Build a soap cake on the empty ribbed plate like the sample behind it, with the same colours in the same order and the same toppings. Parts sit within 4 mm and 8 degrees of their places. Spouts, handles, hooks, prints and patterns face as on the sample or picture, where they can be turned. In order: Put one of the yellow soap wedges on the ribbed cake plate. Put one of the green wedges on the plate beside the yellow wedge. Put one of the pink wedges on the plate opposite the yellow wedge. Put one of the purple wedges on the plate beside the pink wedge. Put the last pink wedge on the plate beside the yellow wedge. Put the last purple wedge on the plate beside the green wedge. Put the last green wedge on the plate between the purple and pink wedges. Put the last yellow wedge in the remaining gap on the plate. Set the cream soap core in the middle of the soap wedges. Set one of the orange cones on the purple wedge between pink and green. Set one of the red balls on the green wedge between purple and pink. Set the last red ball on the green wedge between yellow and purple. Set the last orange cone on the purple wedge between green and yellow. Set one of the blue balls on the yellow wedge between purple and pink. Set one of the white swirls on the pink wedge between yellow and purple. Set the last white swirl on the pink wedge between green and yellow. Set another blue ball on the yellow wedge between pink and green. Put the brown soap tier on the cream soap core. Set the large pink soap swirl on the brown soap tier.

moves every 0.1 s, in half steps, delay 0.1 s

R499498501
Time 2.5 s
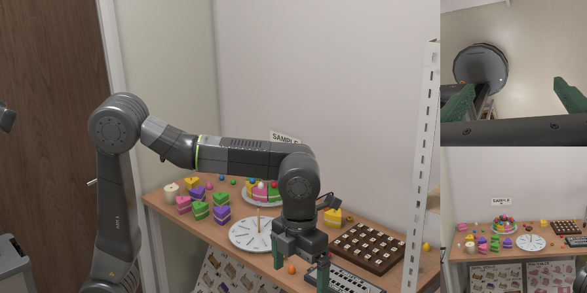C524 R529668454500600500560500420110e444588483

B503502501
B511507502
R498500504 B523514504
B534520507
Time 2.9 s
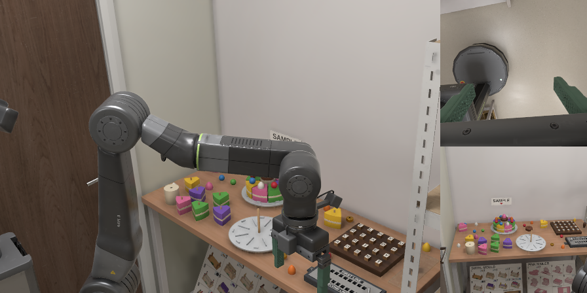C524 R530668457500600500561500421110e445588485

B543526509
B549530510
B553532510
B554533511
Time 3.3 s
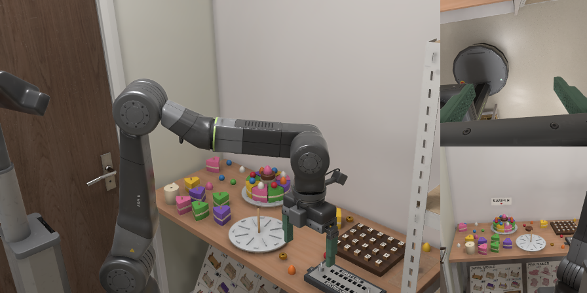C524 R539668481500600500563500422110e452588505

B553533511
B550531510
B544526508
B535521507
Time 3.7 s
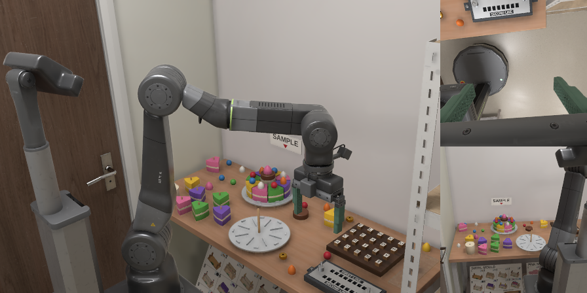C524 R548668510500600500565500424110e461588531

B525515505
B514509503
hold
hold
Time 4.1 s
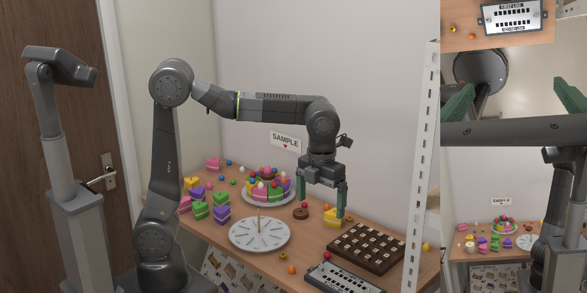C524 R552668522500600500566500425110e465588545

hold
hold
hold
hold
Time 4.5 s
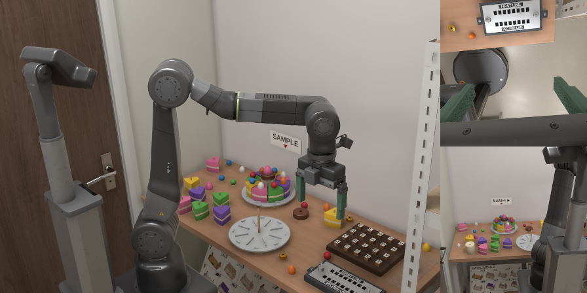C524 R552668521500600500566500425110e465588544

hold
R502496514500492500460
R508496531500484500500
R514512553500474500500
R518530566500468500500
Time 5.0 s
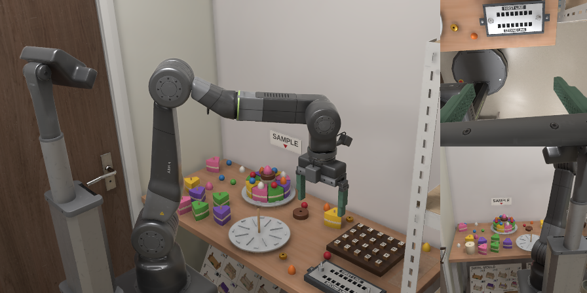C524 R553668524500600500570500429110e465588545

R521542574500464500500
R521548574501462499500
R519552573501462499500
R521552571500462500500
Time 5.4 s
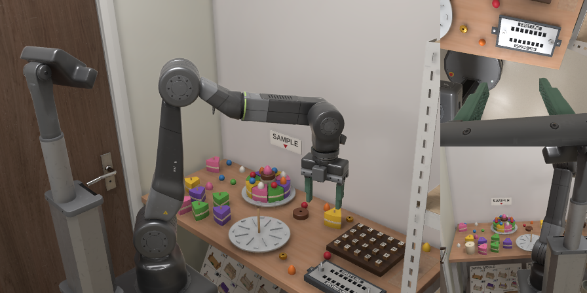C524 R558676539500600500586500449070e470589549

R521552571500462500500
R521552571501462499500
R521552571501462499500
R521552571500462500500
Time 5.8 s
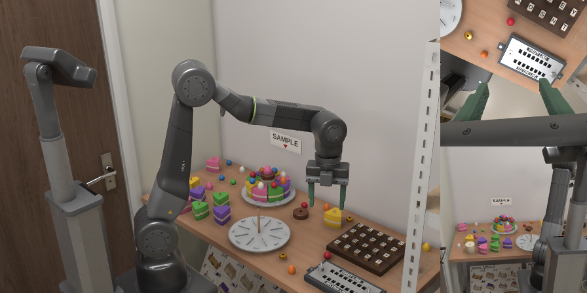C524 R563688554500600500597500476070e478592554

R521552571500462500500
R518552571501462499500
R518550571501462499500
R519550570501462499500
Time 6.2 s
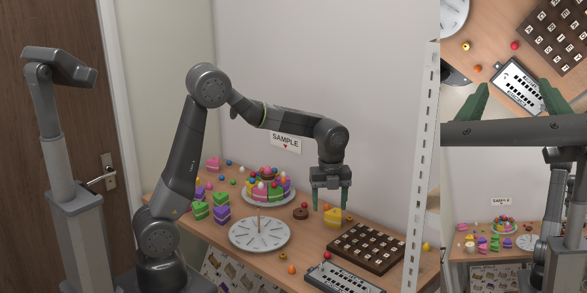C524 R567699569500600500600501504070e487596561

R521550571501462499500
R521550571501462499500
R521550571500462500500
R521548571500462500500
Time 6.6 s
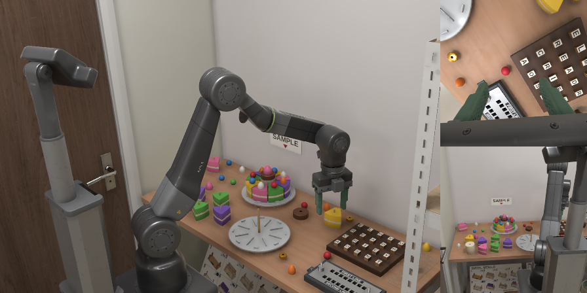C524 R572710585500600500595500532070e496602569

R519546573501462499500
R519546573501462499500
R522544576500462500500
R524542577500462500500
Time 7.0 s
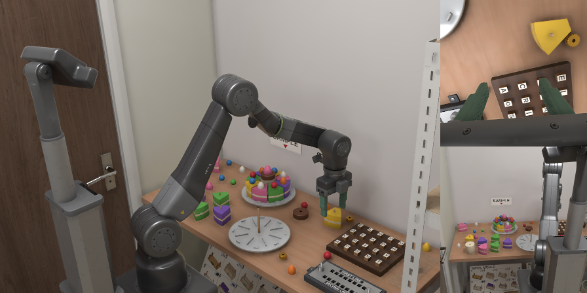C524 R577721600500600500582500558070e503610579

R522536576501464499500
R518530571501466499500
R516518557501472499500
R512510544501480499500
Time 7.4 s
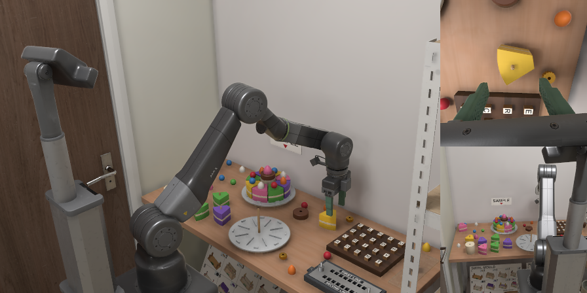C524 R583729617500600500563500577070e509620589

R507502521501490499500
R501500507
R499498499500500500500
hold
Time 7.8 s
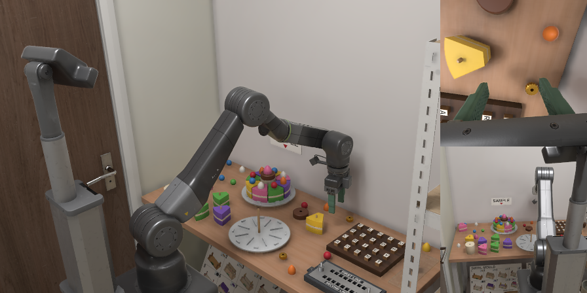C524 R585731623500600500555500583070e511624593

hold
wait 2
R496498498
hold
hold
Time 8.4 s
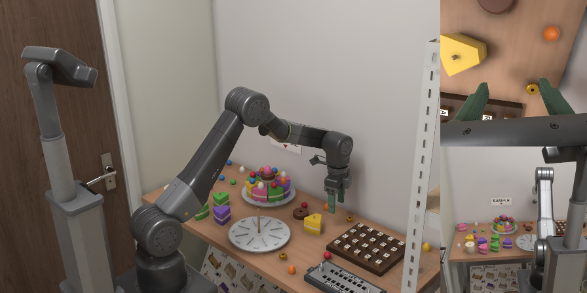C524 R584731622500600500556500583070e511624593

hold
R493478496500492500500
R483464491500484500500
R461468479500478500500
R441490470500474500500
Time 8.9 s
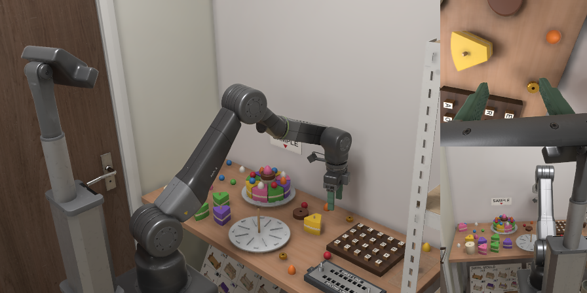C524 R582726621500600500549500587070e509621591

R430510464500470500500
R429526463500470500500
R441528467500474500500
R457520475500482500500
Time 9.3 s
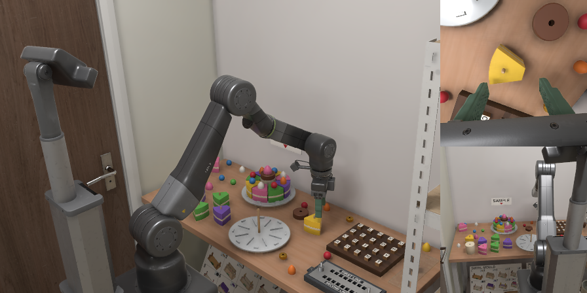C524 R568729614500600500529500596070e501613587

R476510487500490500500
hold
hold
hold
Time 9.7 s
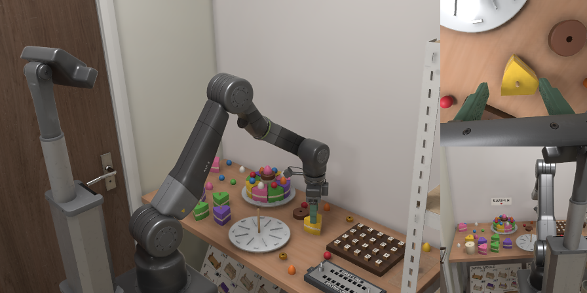C524 R564732612500600500523500597070e499611586

R497494500500506500500
R497490500500514500500
R496484501500522500500
R496484504500526500500
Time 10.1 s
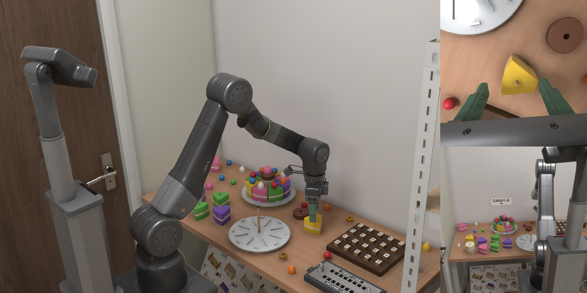C524 R564730612500600500530500596070e499610586

R491492508500530500500
R488504511500532500500
R490512510500530500500
R493514507500526500500
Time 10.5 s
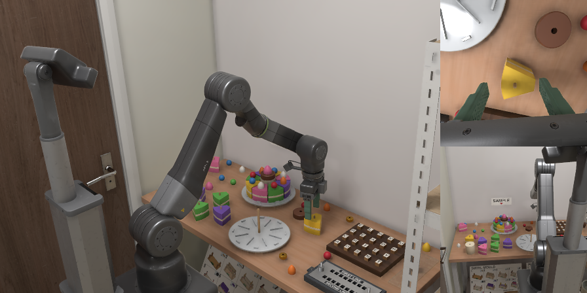C524 R562730614500600500550500587070e498610587

R494512506500522500500
R496508504500516500500
R499504501500508500500
hold
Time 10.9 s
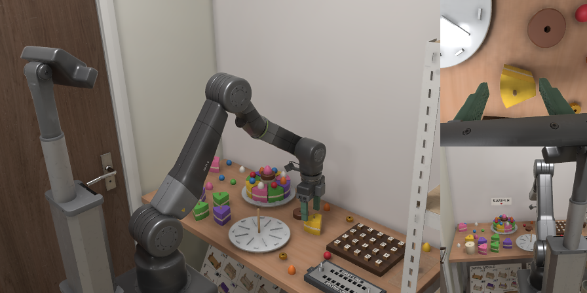C524 R561732615500600500562500578070e498611588

R499498499
hold
R499500499
R504512499
R510526499
R507540499
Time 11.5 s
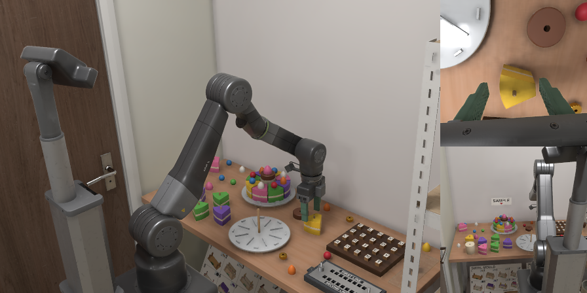C524 R562733615500600500562500578070e499612589

R501544499
R499536499
R499524499
hold
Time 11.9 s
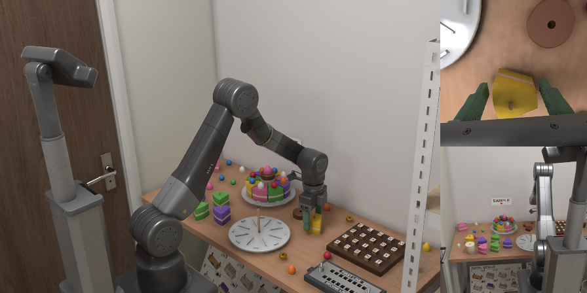C524 R563742615500600500562500578070e503616591

hold
hold
R499500499500500500460
R499500499500500500460
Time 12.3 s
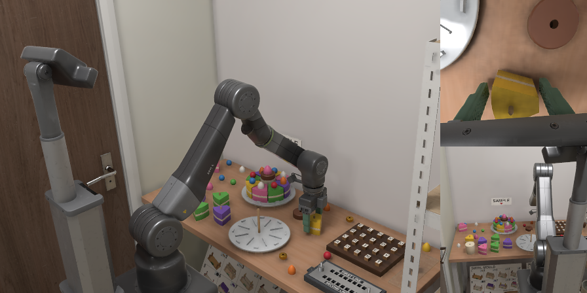C524 R563743615500600500562500578070e504617592

R497498500500500500460
R497498500500500500460
R499498499500500500490
R499498499500500500490
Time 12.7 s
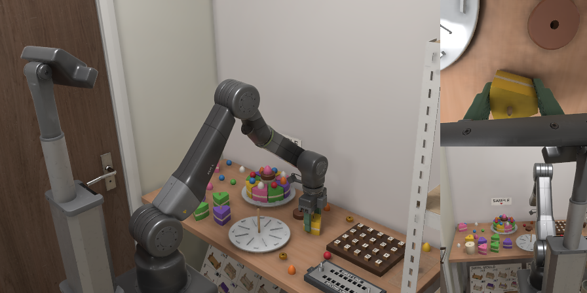C524 R563744615500600500562500578053e504617592

R499498499500500500490
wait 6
R494478497
R487460493500502500500
R465450481501506499500
R441450467500510500500
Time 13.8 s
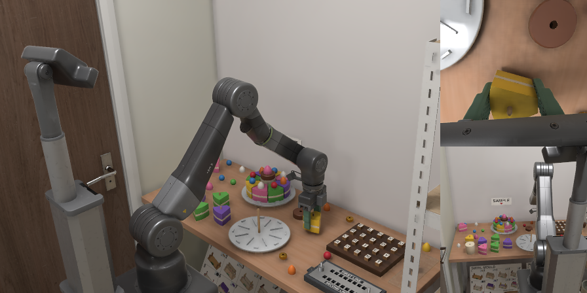C524 R562740614500600500563500578053e502615590

R425456459500512500500
R416466455500514500500
R411474455500514500500
R409478457499512501500
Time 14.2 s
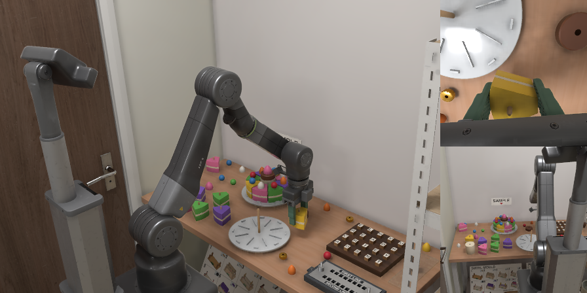C524 R548731606500600500569499572053e490603583

R408482461499512501500
R405486466500512500500
R402492475500512500500
R401496483501512501500
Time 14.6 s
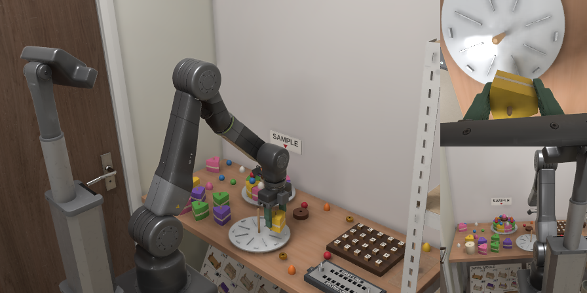C524 R528727598501600500576500566053e476595575

R411504502500512503500
R423510521499512501500
R450514534500508500500
R472512535500506500500
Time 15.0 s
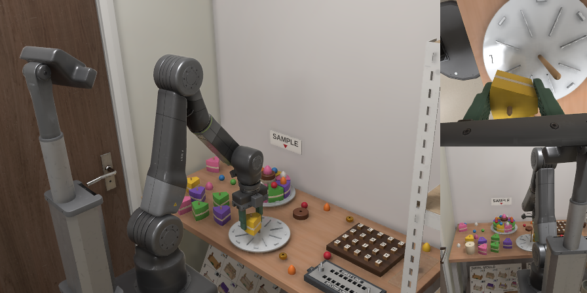C524 R509728598500600500581500558053e466592574

R490508521
R497502508
hold
hold
